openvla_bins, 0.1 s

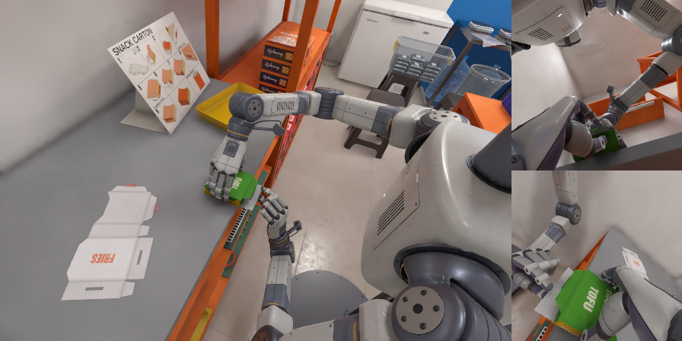R -69 39 709, -11 68 73, -35 66 -67, 96, tips 15 -13 122, 22 98 125, 4 98 126, -12 99 122, -28 96 107. L 18 66 726, -63 -77 5, -42 39 82, 10, tips 15 -29 124, 16 -65 126, 6 -43 75, -10 -40 66, -22 -39 59. Base. Camera 579, 11 -68 -72

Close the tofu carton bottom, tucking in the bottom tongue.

128 128 128 128 128 128 217 128 128 128 128 128 128 128 128 128 128 128 128 128 128 128 126 125 126 128 128 128 26 128 128 128 128 128 128 128 128 128 128 128 128 128 128 128 128 128 128
